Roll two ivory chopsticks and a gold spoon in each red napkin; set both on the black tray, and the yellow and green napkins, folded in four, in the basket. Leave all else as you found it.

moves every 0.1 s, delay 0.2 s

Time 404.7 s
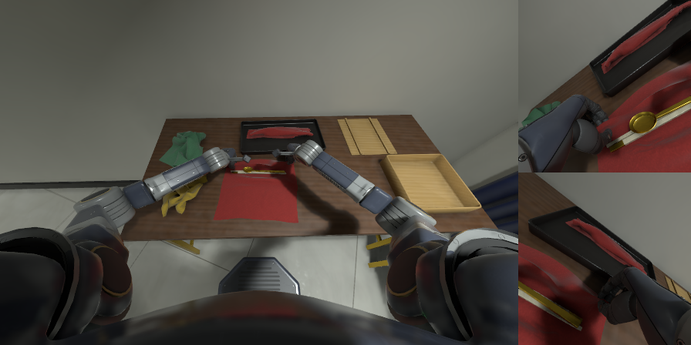C558 R536664370495600501500499600000t515543622i521556624m504557624r488553621l472556610e592610284 L471667366506600503500503400005t516460622i521441624m504438624r488441622l472439610e407604289 E500557

Lt500499500i500501500l500501500
Lt500499500i500501500r500501500
Li500501500m500500501l500501500
Lr500501500l500501500
Lt499501501
Lt500499500i500501500m500500501r500501500
Lt500498500l500501500
Li500502500m500501501r500501500
Lt500498500r500501500l501501500
L500503497t500497499r500501500l501501500
Li500503499m500501500r500502500l500502500
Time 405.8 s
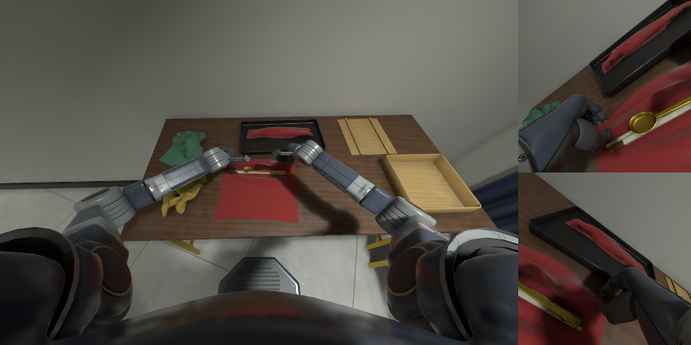C558 R536664370495600501500499600000t515543622i521556624m504557624r488553621l472556610e592610284 L471667366506600503500503400000t516458622i521444624m504441624r488444622l472442610e407604289 E500557

hold
Lt500497499
L499501498
R500499499 L499500497
L500498498
L500496498
R500498498 L500494499e499495504
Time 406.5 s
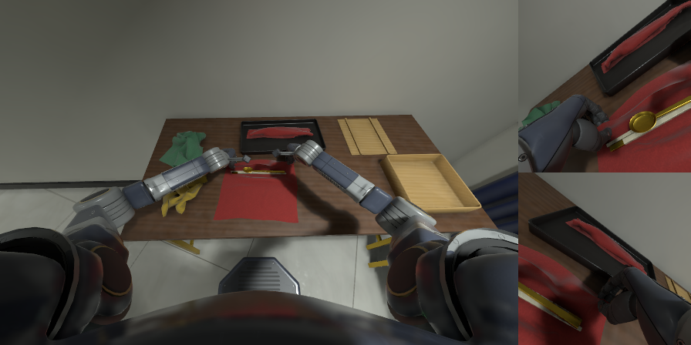C558 R536664369495600501500499600000t515543622i521556624m504557624r488553621l472556610e592610284 L471667366506600502500502400000t516457622i521444624m504442624r488446622l472444610e407604288 E500557

R500497497 L500493498
R500496496 L500492497
R500495494 L499492496
R500493493 L499492494
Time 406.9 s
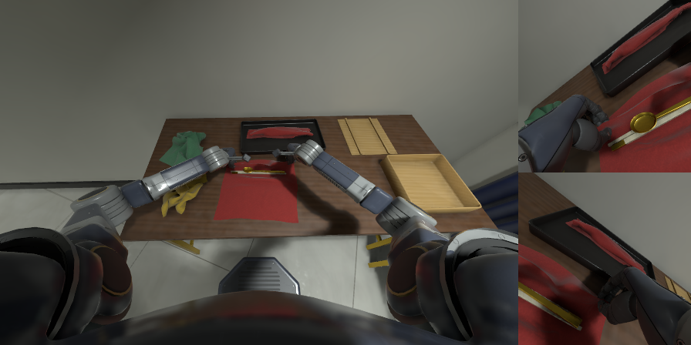C558 R536663369495600501500499600000t515543622i521556624m504557624r488553621l472556610e593610284 L471665365506600502500502400000t516457622i521444624m504442624r488446622l472444610e406603289 E500557

R500492492 L500492493
R500492490 L499492492
R500492489501500500500 L499492491
R500492488 L500492491501500501500
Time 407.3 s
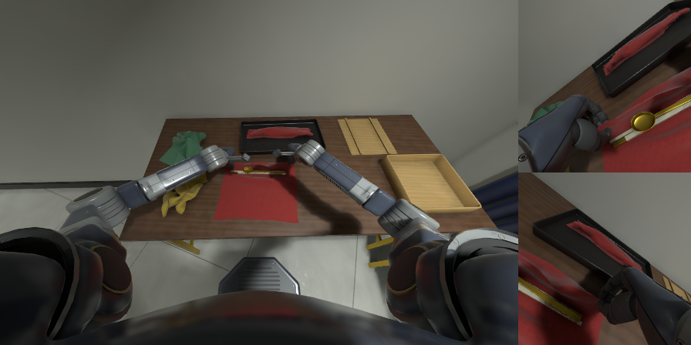C558 R536660367495600501500499600000t515543622i521556624m504557624r488553621l472556610e594610282 L471661363506600502500502400000t516457622i521444624m504442624r488446622l472444610e405602288 E500557

R501492487501500500500 L500492490502500501500
R501493486502500500500 L500493489
R500494485502500500500 L500494489502500500500e495499495
R500496485502500500500 L499496488502500501500
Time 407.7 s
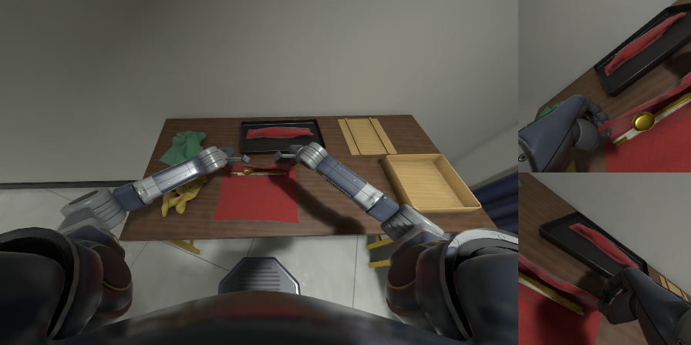C558 R536657362495600503500497600000t515543622i521556624m504557624r488553621l472556610e595612278 L471658359505600503500503400000t516457622i521444624m504442624r488446622l472444610e403602286 E500557

R501498485503500500500e504504487 L498498487503500501500
R500500483503500500500e504505484 L499500486503500500500
R500501482504500500500e502507480 L500500485504500500500
R500502481505500500500e501508477 L500501483505500500500
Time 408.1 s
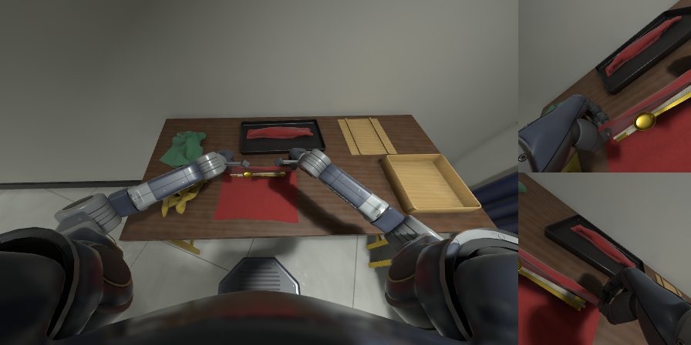C558 R536656357495600506500494600000t515543622i521556624m504557624r488553621l472556610e597614272 L471657356505600506500506400000t516457622i521444624m504442624r488446622l472444610e401603282 E500557

R500502483504500500500 L500501485504500500500
R500502487503500500500 L500501488503500500500
R500502492502500500500 L500501493502500500500
hold
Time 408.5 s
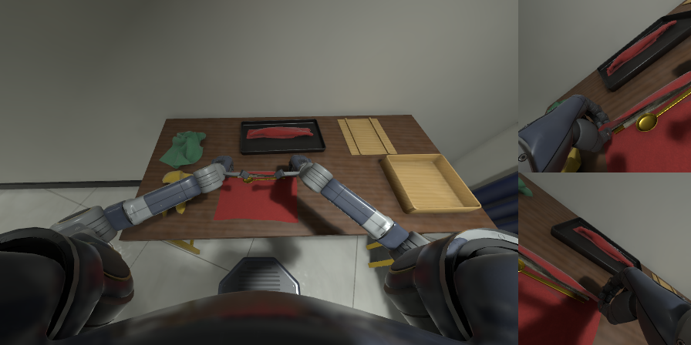C558 R536656349495599513500487599000t515543622i521556624m504557624r488553621l472556610e597617263 L470657349505599513500513401000t516457622i521444624m504442624r488446622l472444610e399606276 E500557

hold
hold
R500499499
hold
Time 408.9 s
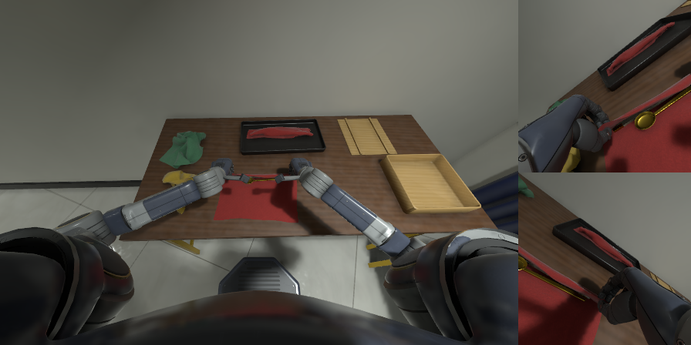C558 R536657347495599515500485599000t515543622i521556624m504557624r488553621l472556610e597618260 L470657347505599515500515401000t516457622i521444624m504442624r488446622l472444610e399607274 E500557

hold
hold
hold
hold
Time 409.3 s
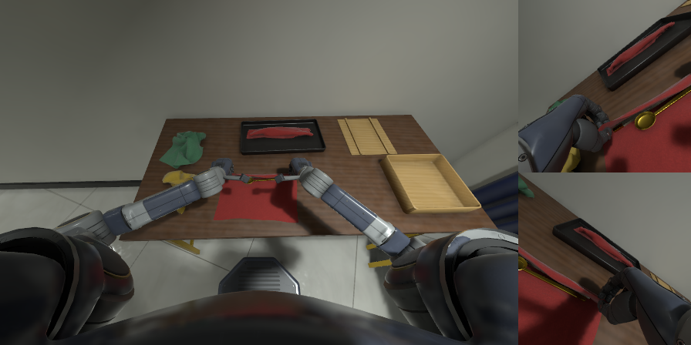C558 R536657347495599515500485599000t515543622i521556624m504557624r488553621l472556609e597618260 L470657347505599515500515401000t516457622i521444624m504442624r488446622l472444610e399607274 E500557

hold
hold
hold
hold
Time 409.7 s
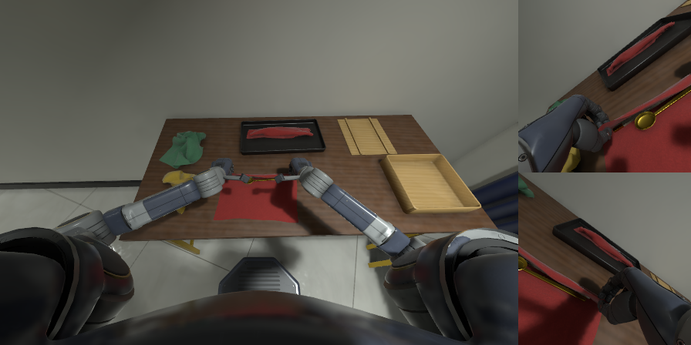C558 R536657347495599515500485599000t515543622i521556624m504557624r488553621l472556610e597618260 L470657347505599515500515401000t516457622i521444624m504442624r488446622l472444610e399607274 E500557

hold
hold
hold
hold
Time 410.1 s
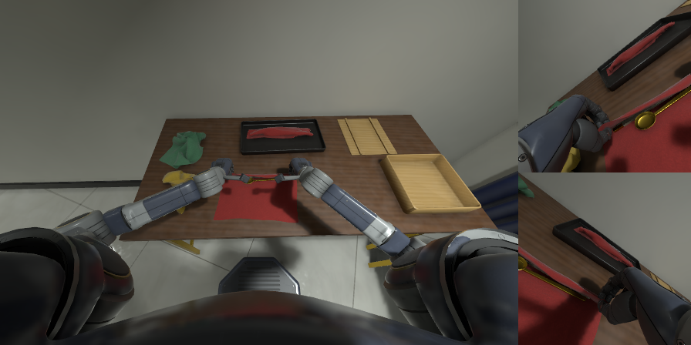C558 R536657347495599515500485599000t515543622i521556624m504557624r488553621l472556610e597618260 L470657347505599515500515401000t516457622i521444624m504442624r488446622l472444610e399607274 E500557

hold
hold
hold
hold
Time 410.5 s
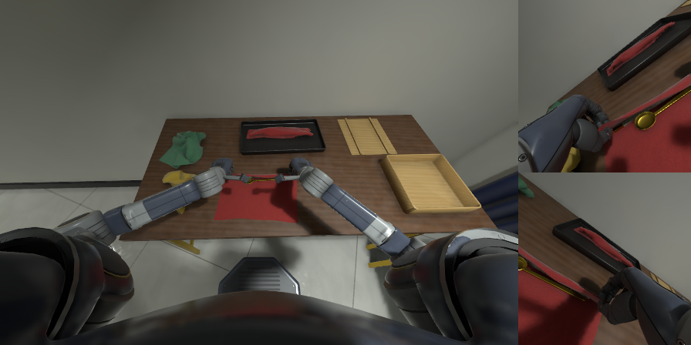C558 R536657347495599515500485599000t515543622i521556624m504557624r488553621l472556610e597618260 L470657347505599515500515401000t516457622i521444624m504442624r488446622l472444610e399607274 E500557

hold
hold
hold
hold
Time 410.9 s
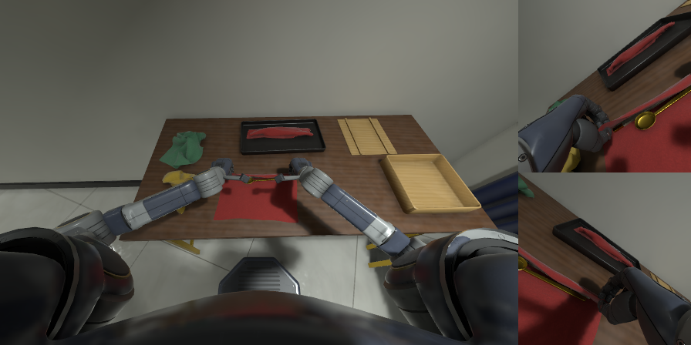C558 R536657347495599515500485599000t515543622i521556624m504557624r488553621l472556610e597618260 L470657347505599515500515401000t516457622i521444624m504442624r488446622l472444610e399607274 E500557

hold
hold
hold
hold
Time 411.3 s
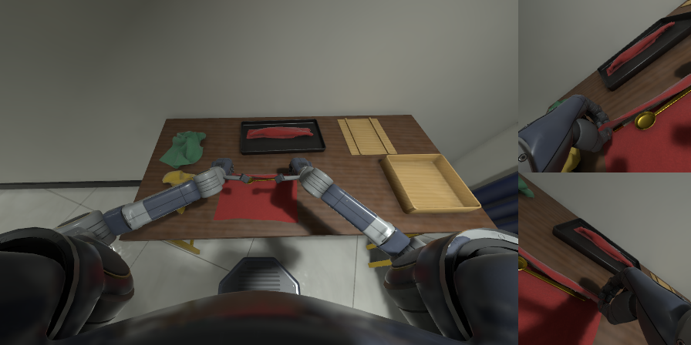C558 R536657347495599515500485599000t515543622i521556624m504557624r488553621l472556610e597618260 L470657347505599515500515401000t516457622i521444624m504442624r488446622l472444610e399607274 E500557

hold
hold
hold
hold
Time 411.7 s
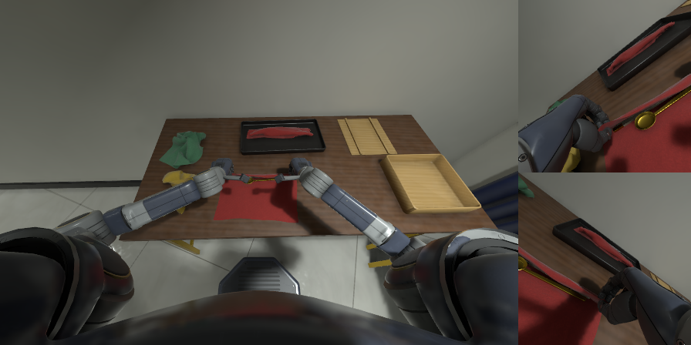C558 R536657347495599515500485599000t515543622i521556624m504557624r488553621l472556610e597618260 L470657347505599515500515401000t516457622i521444624m504442624r488446622l472444610e399607274 E500557

hold
hold
hold
hold
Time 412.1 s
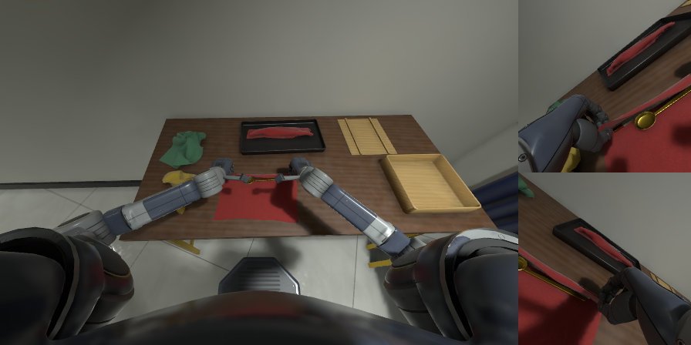C558 R536657347495599515500485599000t515543622i521556624m504557624r488553621l472556610e597618260 L470657347505599515500515401000t516457622i521444624m504442624r488446622l472444610e399607274 E500557

hold
hold
hold
hold
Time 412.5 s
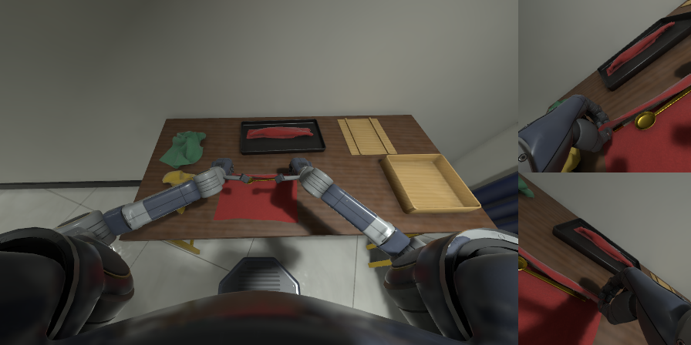C558 R536657347495599515500485599000t515543622i521556624m504557624r488553621l472556610e597618260 L470657347505599515500515401000t516457622i521444624m504442624r488446622l472444610e399607274 E500557

hold
hold
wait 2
R500501497502500500500 L499500497502500500500
R500502494503500500500 L499502494503500500500
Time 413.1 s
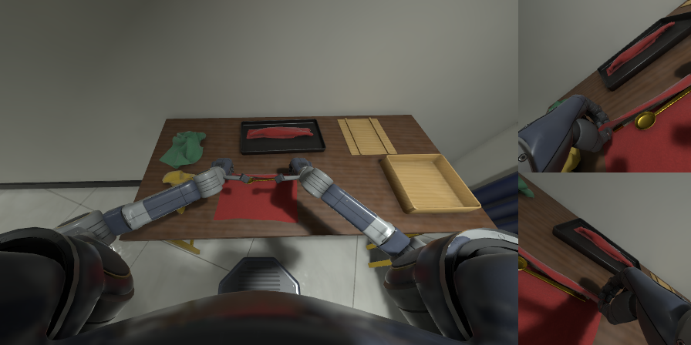C558 R536657347495599515500485599000t515543622i521556624m504557624r488553621l472556610e597618260 L470657347505599515500515401000t516457622i521444624m504442624r488446622l472444610e399607274 E500557

R500504491504500500500 L500504491504500500500
R500505490505500500500 L500505489505500500500
R500506490505500500500 L500506488506500500500
R500507490505500500500 L500506489505500500500
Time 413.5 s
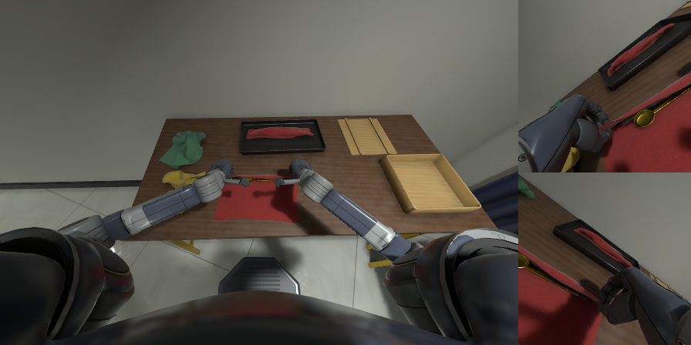C558 R536658345495598518500482598000t515543622i521556624m504557624r488553621l472556610e597619257 L470658346505598518500518402000t516457622i521444624m504442624r488446622l472444610e399608271 E500557

R500507491504500500500 L501506491504500500500
R500507492503500500500 L500506492503500500500
R500507493503500500500 L500506493503500500500
R500507493 L500506493
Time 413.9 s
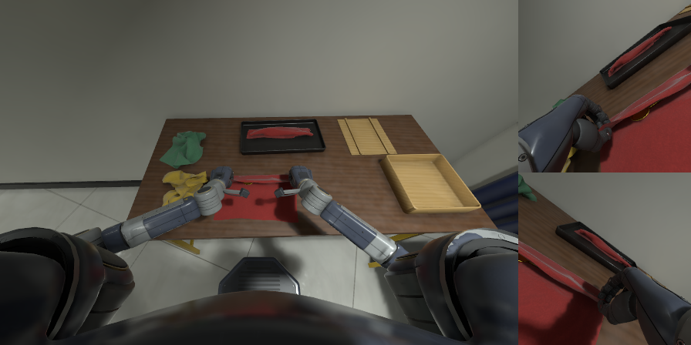C558 R536661342495597526500474597000t515543622i521556624m504557624r488553621l472556609e598619250 L470661342505597526500526403000t516457622i521444624m504442624r488446622l472444610e399611265 E500557

R500505494502500500500 L500505494502500500500
R500504496 L500503496
hold
hold
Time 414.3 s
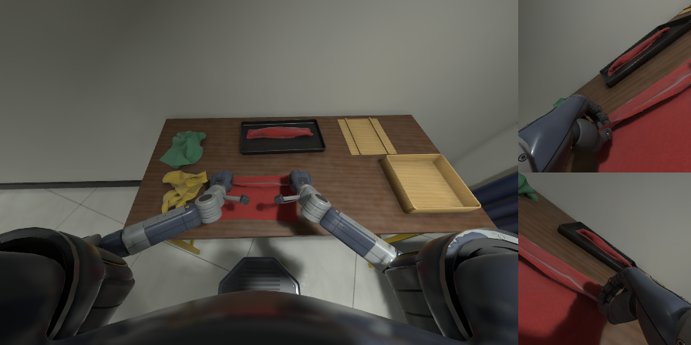C558 R536664340495596529500471596000t515543622i521556624m504557624r488553621l472556610e598619247 L470664339505596529500529404000t516457622i521444624m504442624r488446622l472444610e399612261 E500557

hold
hold
R500499498r500501500 L500499498t500498499
R500499497t500496501i500502500m500502501r500505500l500504500 L500499497i499502500m500500501
R501500496t500488502i500507501m500507501r500509500l500506500 L499500496t500502500i499499500m500498501r500497500l500497500
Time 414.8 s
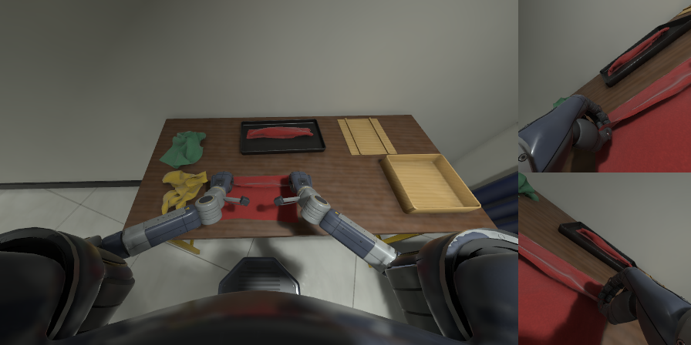C558 R536664339495595529500471596000t515543622i521556624m504557624r488553621l472556610e598619246 L470664339505595529500529404000t516457622i521444624m504442624r488446622l472444610e399612261 E500557

R501500496m500506501r500508500l499508500 L500500496t500507502i500496501m500497501r500494500l500494500
R500499497t500486502i500510501m500509501r500510500l500511500 L500499497t499517502i500488501m500490501r500486500l500490500
R499499497r500508500 L500499497r500488500
Rt500495500l501506500 Ll501492500
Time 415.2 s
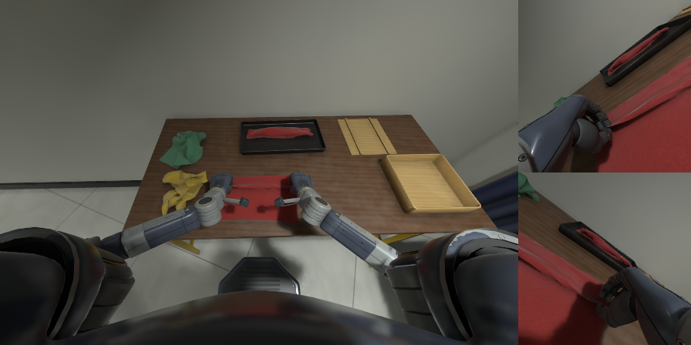C558 R536664338495595529500471596014t515533624i521562625m504562625r488561621l472562610e598619246 L470664338505595529500529404003t516460623i521442625m504440625r488443622l472441610e398612261 E500557

Lt500504500i500497500l500494500
hold
hold
R500496499t500499500i500501500m500501499r500501500l500501500 L500496499m500499500r500499500
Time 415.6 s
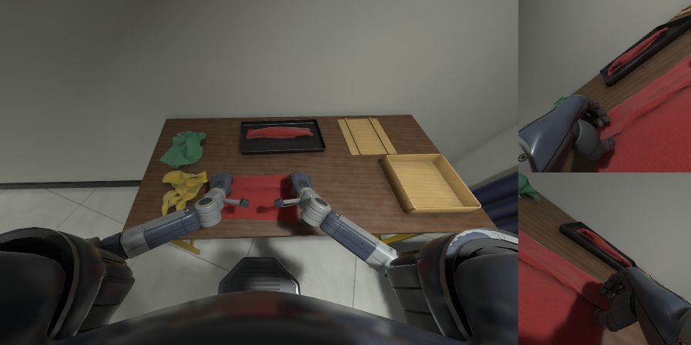C558 R536664338495595529500471596029t515525624i521569626m504569626r488569621l473571610e598619245 L470664337505595529500529404028t515475624i521432626m504432626r488431622l473430610e398612260 E500557

R500492498t500498500i500502500m500502499r500502500l500502500 L500493498499500500500t500502501i500499500m500498500r500498500l500498500
R500488497498500500500 L500489497
R500487496497500500500t500498500i500502500m500502500r500502500l500502500 L500487496498500500500t500502500i500498500m500498500r500498500l500498500
R500488496497500500500 L500488496497500500500
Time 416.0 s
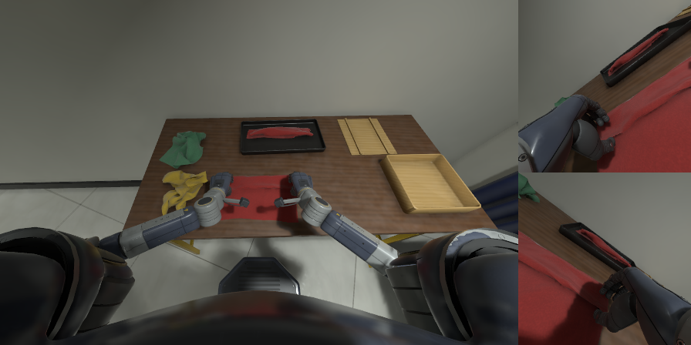C558 R536663337495595529500471596030t515525624i521570626m504569625r487570621l473572610e599619245 L470663337505596529500529404030t515476624i521431626m504431626r488430622l472428610e398612260 E500557

R501491495497500500500t500497500i500502500m500502500r500502500l500502500 L501491495497500500500t501502500i500497500m500498500r500498500l500498500
R500494492497500500500 L500495492497500500500i500498500
R498498489496500500500t500497500i500503500m500503500r500503500l500503500 L500498489496500500500t500503500i500497500m500497500r500497500l501497500
R497499485495500500500r500502500 L500499485494500500500e496496503
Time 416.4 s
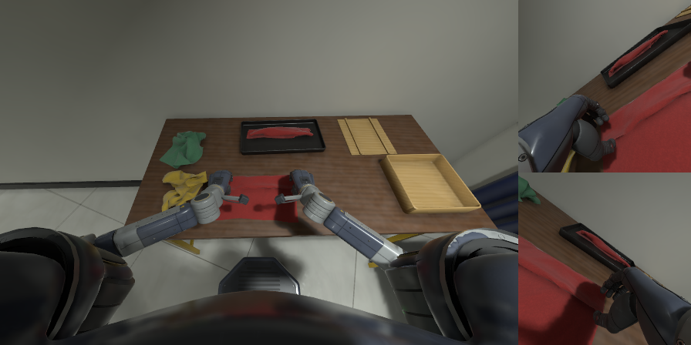C558 R536658336495597525500475597035t515522624i521572626m504572625r487572621l473574610e600618247 L470658336505597525501525403034t515478625i521428626m504429626r488428622l472426610e397611262 E500557

R496500481494500500500t500497500i500503500m500503500r500503500l500503500 L501500481494500500500t500503500i500498500m500497500r500498500l500498500e496495502
R495500478493500500500 L501500478494500500500i500498500r500498500l500498500e497496499
R495500476493500500500t500497500i500503500m500503500r500503500l500503500 L500500477493500500500t500503500i500497500m500497500r500497500l500497500
R495500476493500500500 L500500476493500500500
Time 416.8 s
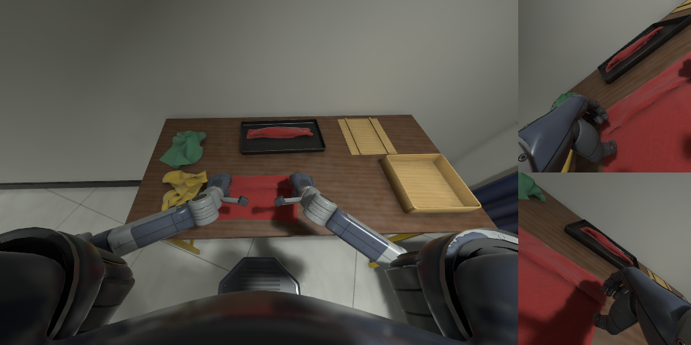C558 R535657330495598518500482598041t515519624i521575626m504575625r487575621l473577610e601617247 L471658329505598518501518402041t515481625i521425626m504425626r488425622l473423610e395609262 E500557

R495500477493500500500t500497500i500502500m500503500r500502500l499503500 L500500477493500501500t500503500i500498500m500498500r500498500l500498499
R495500479494500500500 L501500479494500500500i500498500m500498500r500498500l500498499
R496500482495500500500t500498500i500501500r500502500 L501500482495500500500l500498500
R497500486496500500500r500501500 L500500486496500500500
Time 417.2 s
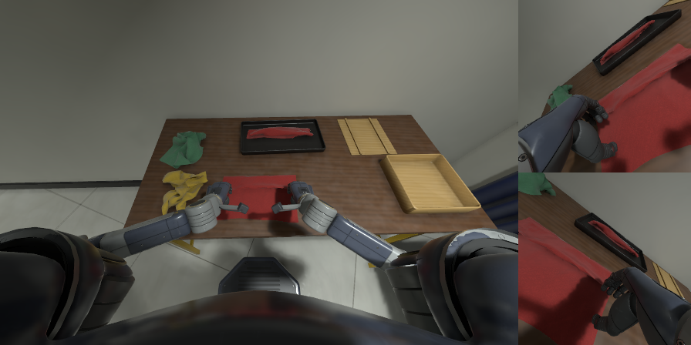C558 R532658319495600507500493600047t515516624i521578626m504578625r487578621l473581610e602616247 L471658319505600508501508400046t515484625i521422626m504422626r488422622l473420609e394608261 E500557

R498500491 L500500491497500500500
R499500496499500500500 L500500495
hold
hold
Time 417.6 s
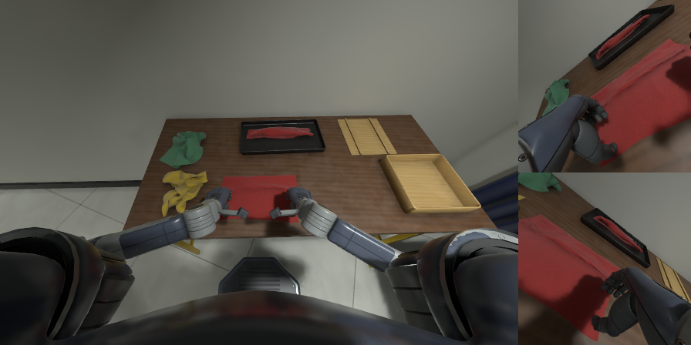C558 R531658313495600502500498600050t515515624i521579626m504579625r487580621l472582610e602616246 L471658313505600502501502400049t515485625i521421626m504421626r488421622l472418609e393607260 E500557

R500500499
hold
R499502498 L499502500500501500500
R497505497 L498505500
R496509496500501500500 L497509500500501500500
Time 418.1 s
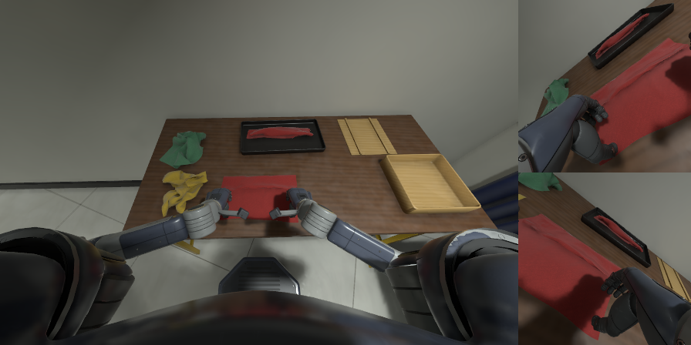C558 R531658313495600501500499600050t515515624i521579626m504579625r487580621l472582610e602616246 L471658313505600501501501400049t515485625i521421626m504421626r488421622l472418609e393608260 E500557

R496512495 L497511500
R496511495500501500500 L497511500500501500500
R497510496e501500504 L497510500
R499508498e504497507 L498508499
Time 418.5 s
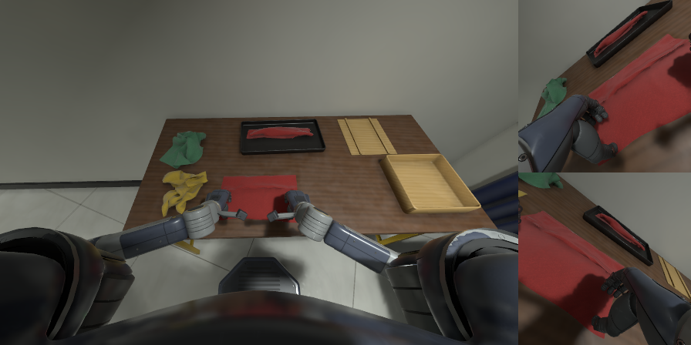C558 R529662312495600501501499600050t515515624i521579626m504579625r487580621l472582610e602616246 L470662313505600501499501400049t515485625i521421626m504421626r488421622l472418609e392607259 E500557

R500507499e504496508 L499507499
R501506500 L501506500
R500505499 L501505499
R500503499 L500504498m500499500
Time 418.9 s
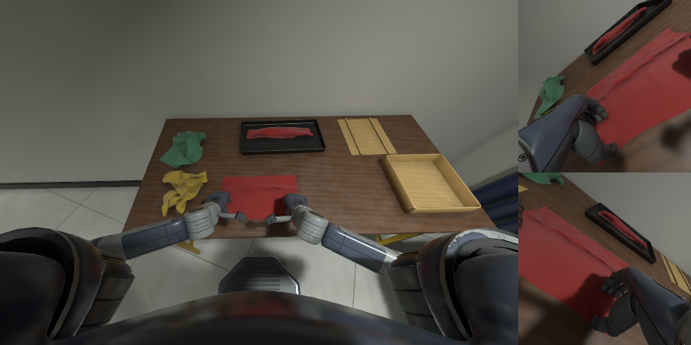C558 R529666311495600501501499600050t515515624i521579626m504579625r487580621l472582610e602616249 L469666313505600501499501400049t515485625i521421626m504421626r488421622l472418609e392606258 E500557

R500504499 L500504499t501501500
L500504499500500500500
hold
Rm500500501
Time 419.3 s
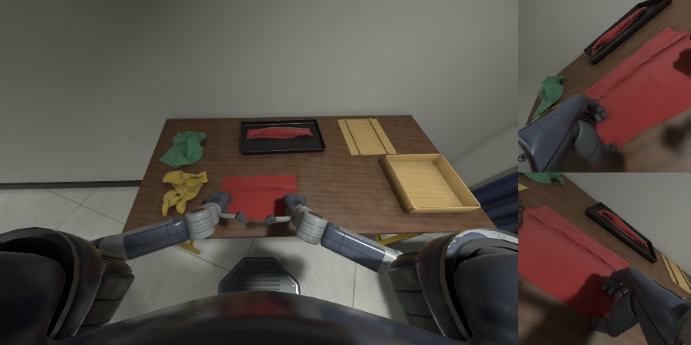C558 R529667311494600501501499600050t515515624i521579626m504579625r487580621l472582610e603616250 L469667314505600501499501400049t514485624i521421626m504421625r488421622l472418609e392607259 E500557

L500504499
Ri500499500r500497500l500498500 Lt501500500i500501500r500502500l500503500
Rt501505500i499497500m500499500r500494500l500494500 Lt501495500i500503500m500501500r500506500l500506500
Rt501510499i499495499 Lt501491499i500505499m500502500
Rt501511499i500495499m500497500 Lt501489499i500505499m500503500l500504500
Rt501510499i500496499r500498500l500498500 Lt501490499i500504499m500504500r500502500
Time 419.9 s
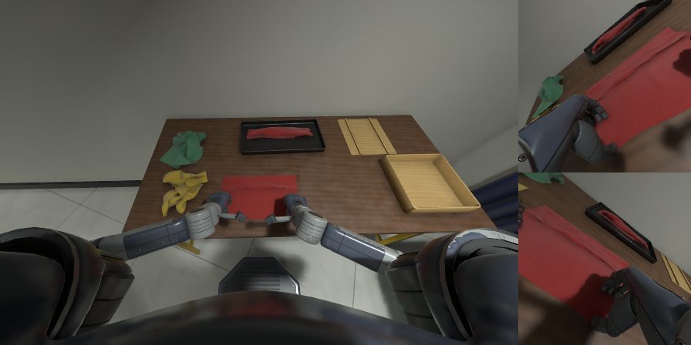C558 R529667311495600501501499600048t515515624i521577626m504579625r487575621l472578610e602616250 L469666314505600501498501400047t514484624i521423626m504421625r488425622l472423609e392607259 E500557

Rt500507500i500496500m500496500r500497500l500497500 Lt501493499i500504500m500504500r500503500l500503500
Rt500505500i500496500m500496500r500496500l500496500 Lt501495499m500504500r500504500l500503500
R501504499t500504500m500495500 Lt501496500i500503500m500504500l500503500
R501504500i500497500m500496500r500497500l500496500 L500503499m500504500r500503500l500503500
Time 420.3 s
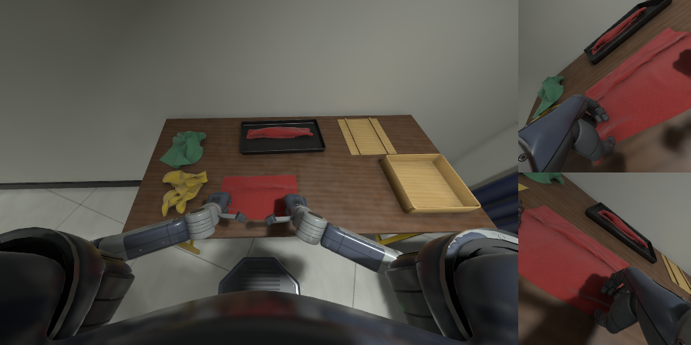C558 R528667311495600502501498600033t516526623i521571625m504576625r487572621l472574610e602616249 L469667314505600502498502400032t515473623i521429625m504424625r488428622l472426609e392607259 E500557

Rt500501500i500499500r500497500 Lt500500501l500503500
Rt500503500i500498500m500497500r500497500l500497500 Lt500498500i500502500m500503500r500503500l500503500
Rt500501500 Lt500499500
Rt500504499i500498499m500497500r500498500l500498500 L499503500t500497500i500503500m500503501r500502500l500502500
